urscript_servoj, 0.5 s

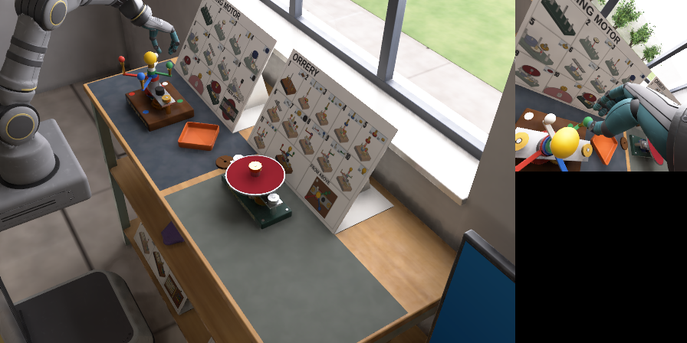R joints -11 27 27 90 126 -56 -95, 529 206 200, 0 0 -100, 92 -39 0, 19, tips 13 23 104, 20 54 105, 5 54 105. Torso joints 523. Base. Camera 2 -1208 1043, 38 64 -66, 86 -51 0
servoj([-0.1984, 0.4658, 0.4761, 1.5787, 2.1970, -0.9763, -1.6523])
rq_move(194)
set_thumb([0.013, 0.023, 0.104])
set_index([0.020, 0.054, 0.105])
set_middle([0.005, 0.054, 0.105])
set_torso([0.523])
set_base([0.000, 0.000, 0.0000])

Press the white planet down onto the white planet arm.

servoj([-0.3424, 0.5997, 0.4843, 1.4584, 2.1333, -1.0685, -1.5358])
rq_move(254)
set_thumb([0.013, 0.031, 0.105])
set_index([0.020, 0.043, 0.106])
set_middle([0.005, 0.043, 0.106])
